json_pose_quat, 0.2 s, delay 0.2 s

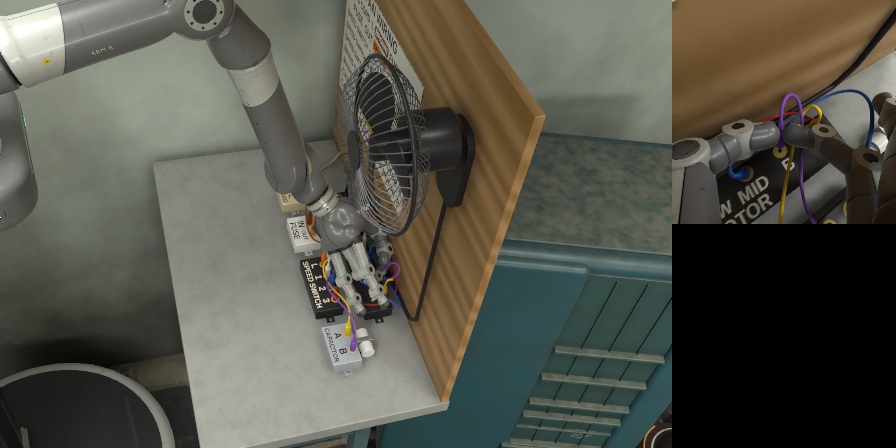R 742 -136 66, 53 -52 -67, -67 -74 4, 2, tips 0 -16 159, 30 94 176, 0 9 162, -30 95 177. Base. Camera 222 -960 1211, 30 61 -73, 93 -37 7
{"arm": {"position": [0.742, -0.136, 0.066], "rotation": [0.163, 0.856, -0.321, 0.371], "gripper": 0.002, "thumb": [0.000, -0.016, 0.159], "index": [0.030, 0.094, 0.176], "middle": [0.000, 0.009, 0.162], "ring": [-0.030, 0.095, 0.177]}, "base": [0.000, 0.000, 0.000]}

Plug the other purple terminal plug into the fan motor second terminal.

{"arm": {"position": [0.737, -0.132, 0.061], "rotation": [0.147, 0.868, -0.331, 0.339], "gripper": 0.000, "thumb": [0.000, 0.001, 0.148], "index": [0.030, 0.093, 0.176], "middle": [0.000, -0.017, 0.143], "ring": [-0.030, 0.094, 0.177]}}
